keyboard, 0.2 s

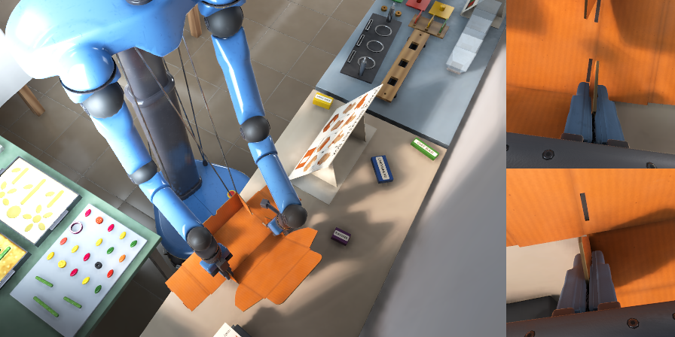R -122 1456 398, 33 91 -24, 66 -4 75, 7. L 37 1450 575, -29 93 25, 71 4 70, 7. Base. Camera 1507, -2 87 49, 100 2 0

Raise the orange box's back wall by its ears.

R> z39 L> x7
